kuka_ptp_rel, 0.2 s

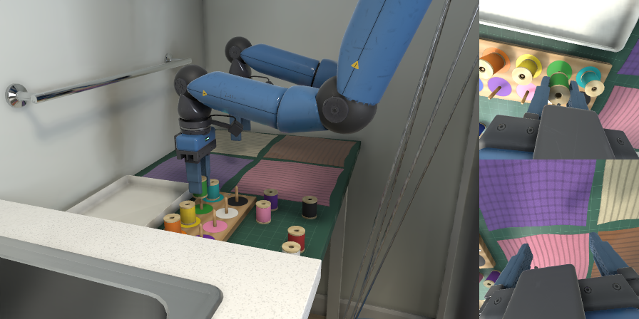R joints 1 9 98 0 -106 -1, 487 -226 112, 0 0 -100, 0 -100 0, 94. L joints -18 13 85 0 -99 13, 498 83 78, 0 0 -100, -9 -100 0, 31. Torso joints 751. Base. Camera 180 846 437, 26 -90 -35, -96 -27 -3

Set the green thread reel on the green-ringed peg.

L: PTP_REL {A1 -0.12, A2 -0.01, A3 -0.89, A4 0.00, A5 0.89, A6 0.12}
L: GRIP(27.4)
